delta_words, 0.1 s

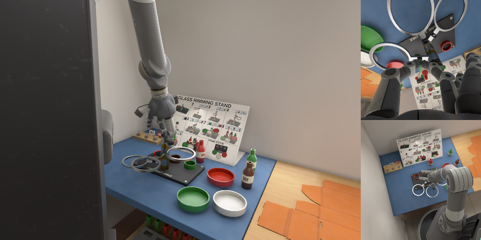R -36 310 821, 16 95 27, -50 -15 85, 0, tips 0 -13 176, 30 113 166, 0 10 179, -30 110 169. Base. Camera 499, 1 29 96, 100 -5 0

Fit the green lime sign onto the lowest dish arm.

R up 1t500505498i500493505m500492497r500501499 B500500500
